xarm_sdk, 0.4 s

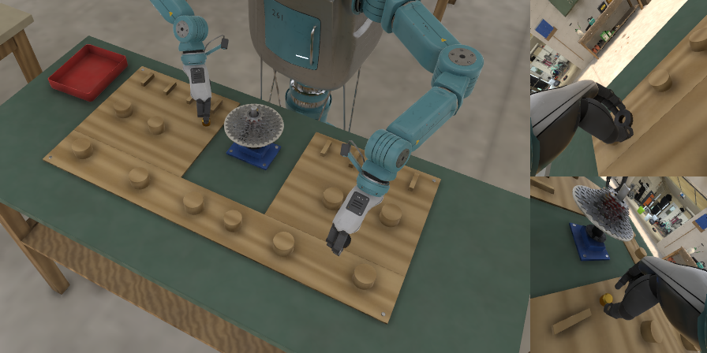R 507 -25 41, 0 0 -100, 70 71 0, 21, tips 15 22 125, 15 72 125, 6 43 74. L 631 483 73, 0 0 -100, -100 -8 0, 34, tips 15 -22 124, 24 -70 125, 6 -71 125. Base. Camera 1160 662 960, -50 -36 -79, -61 79 2
right.set_servo_cartesian([507.4, -25.3, 41.1, 179.9, 0.2, 135.2])
right.set_gripper_position(186)
right.move_thumb(15.2, 21.8, 124.6)
right.move_index(15.5, 72.0, 125.4)
right.move_middle(6.3, 43.5, 74.4)
left.set_servo_cartesian([631.0, 482.8, 73.0, 180.0, -0.1, -85.2])
left.set_gripper_position(297)
left.move_thumb(15.3, -22.0, 124.5)
left.move_index(24.2, -70.1, 125.2)
left.move_middle(6.3, -71.1, 125.2)
base.move(0.0, 0.0, 0.0)

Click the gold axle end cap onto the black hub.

right.move_thumb(15.0, 21.5, 124.7)
right.move_index(15.3, 71.2, 125.5)
right.move_middle(6.3, 43.5, 74.6)
left.set_servo_cartesian([619.1, 450.8, 87.8, 180.0, -0.1, -81.0])
left.set_gripper_position(168)
left.move_thumb(16.2, -30.6, 123.1)
left.move_index(23.5, -65.5, 124.7)
left.move_middle(6.3, -67.9, 124.5)
base.move(0.0, 0.2, 0.0)
